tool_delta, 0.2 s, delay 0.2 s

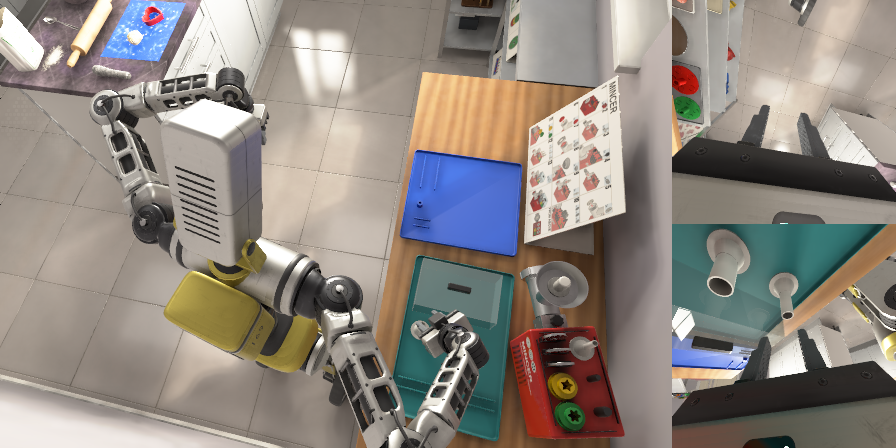R 135 1106 235, -27 83 48, -84 4 -54, 39. L -308 950 705, 0 100 0, -98 0 17, 40. Base. Camera 2076, -8 90 42, 100 9 0

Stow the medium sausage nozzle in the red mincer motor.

R504509518498497503501 L500500500 B500500500
